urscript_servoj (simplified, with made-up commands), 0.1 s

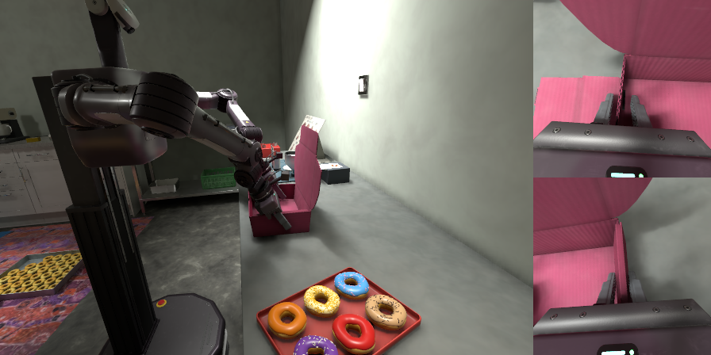R joints 90 39 -119 105 -41 -32 -34, 538 -129 37, 51 9 -86, 4 -100 -8, 20. L joints 88 33 -117 100 -48 -37 -29, 552 127 31, 54 2 -84, 0 -100 -2, 28. Torso joints 732. Base. Camera 470 -850 431, 2 95 -31, 100 -4 -6
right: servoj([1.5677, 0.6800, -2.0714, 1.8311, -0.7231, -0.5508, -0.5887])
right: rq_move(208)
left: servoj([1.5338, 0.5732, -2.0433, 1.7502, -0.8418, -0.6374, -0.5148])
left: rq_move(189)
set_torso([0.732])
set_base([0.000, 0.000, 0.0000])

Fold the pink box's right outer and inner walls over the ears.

right: servoj([1.5620, 0.6797, -2.0724, 1.8289, -0.7167, -0.5453, -0.5893])
right: rq_move(231)
left: servoj([1.5119, 0.5684, -2.0749, 1.7598, -0.7853, -0.7114, -0.5230])
set_torso([0.731])
set_base([0.000, 0.000, -0.0002])
